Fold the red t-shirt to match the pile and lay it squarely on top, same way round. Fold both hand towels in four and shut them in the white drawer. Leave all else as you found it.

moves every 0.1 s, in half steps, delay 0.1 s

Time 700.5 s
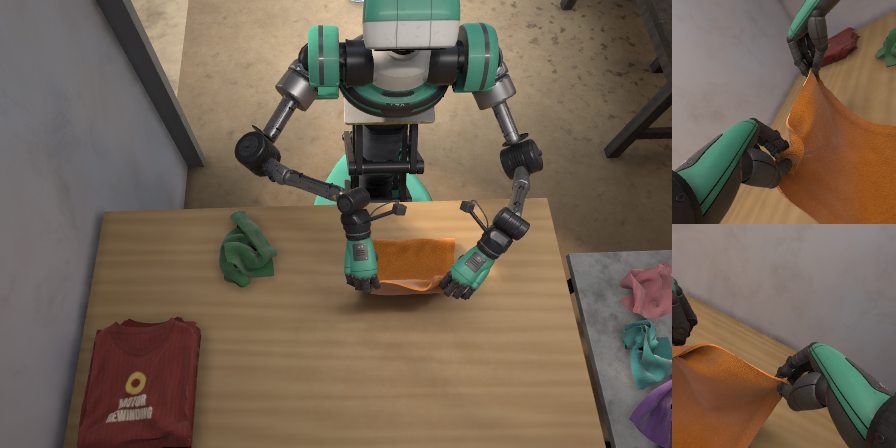C566 R521790332520596480498480402000t514547621i524555626m503554624r487550622l472552609e447773418 L570796333486598486568520571000t516454622i523439626m504441626r487447622l473445609e627789424

R500542492504498498500 L498544494504500496500
R500544506506498500500 L500544506504500494500
R499540518 L499542518
R499538526504500500500 L499540526502500498500
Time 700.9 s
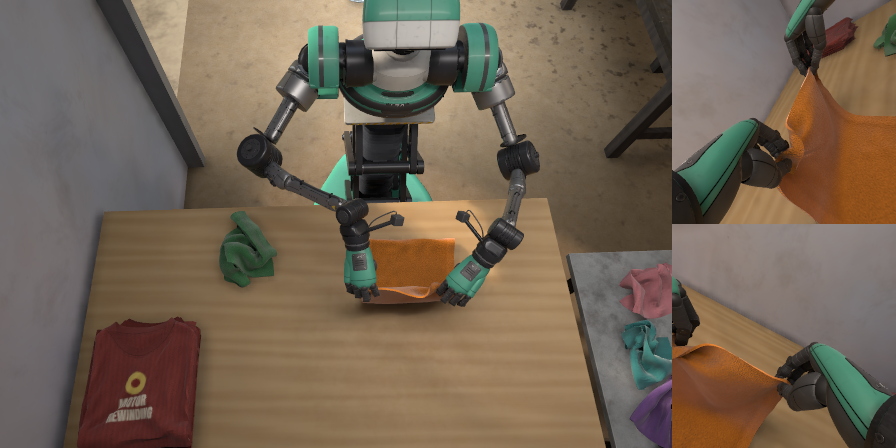C566 R521798333521596483499483401000t514547621i524555626m503554624r487550622l472552609e447776419 L570804334489599488568517571000t516454622i523439626m504441626r487447622l473445609e626792426

R499536532 L499534534502500498500
R499534536502500500500 L499532536
R499532538502500500500 L499532538502500498500
R499530538 L499530538
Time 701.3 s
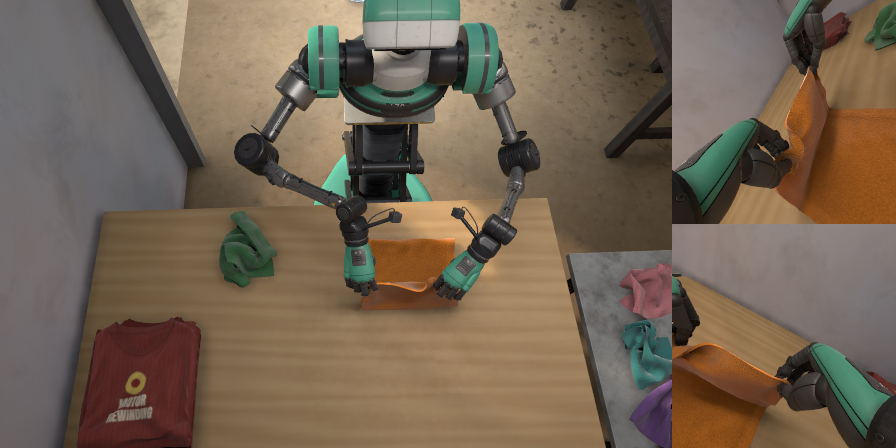C566 R520805340521597484499484401000t514547621i524555626m503554624r487550622l472552609e444780423 L570811341490599489568515571000t516454622i523439626m504441626r487447622l473445609e630797431

R499530538504500500500 L499528538
R499530540e479506517 L499528538502500498500
R499530540 L499530540
R499528538502498500500 L501530538
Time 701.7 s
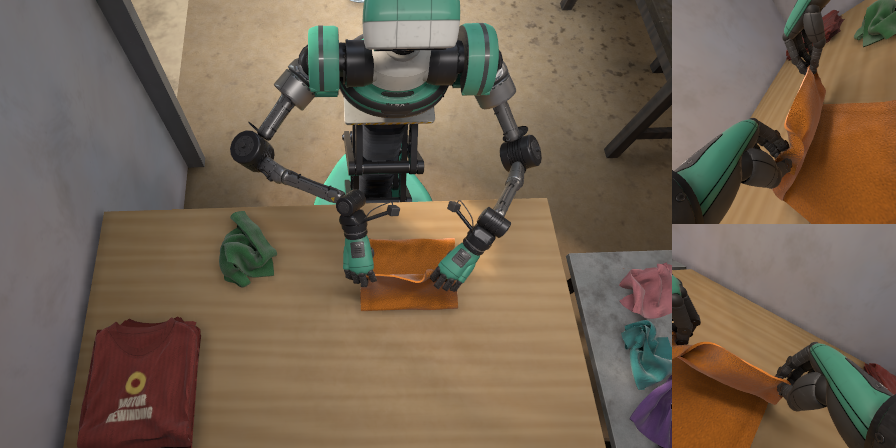C566 R520811348521597486499486401000t514547621i524555626m503554624r487550622l472552609e440781426 L570817349491599490569514571000t516454622i523439626m504441626r487447622l473445609e633800437

R499524530 L499524532
R499516522 L499516524
R500508512 L500508512
R500502504 L500502504
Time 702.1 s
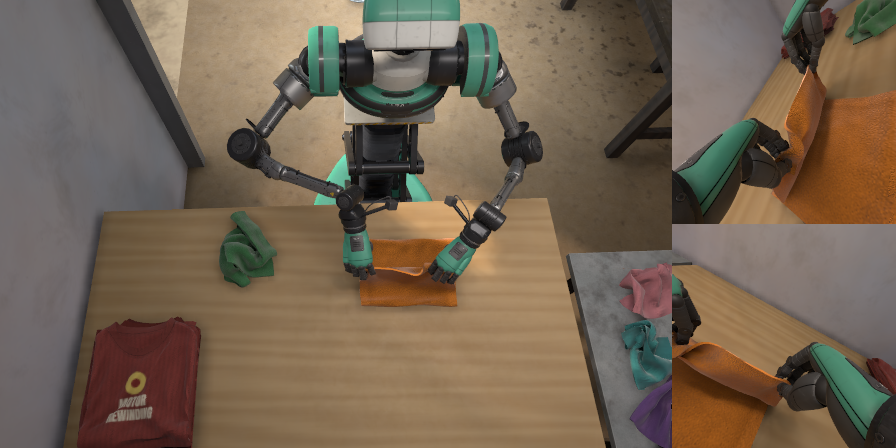C566 R520814352521597486499486401000t514547621i524555626m503554624r487550622l472552609e438783429 L570820354491599490569514571000t516454622i523439626m504441626r487447622l473445609e635802441

hold
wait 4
R500504506 L500502504502500500500
R502510512502500500500 L502506508502500498500
R501516520506500502500 L502510514502500498500
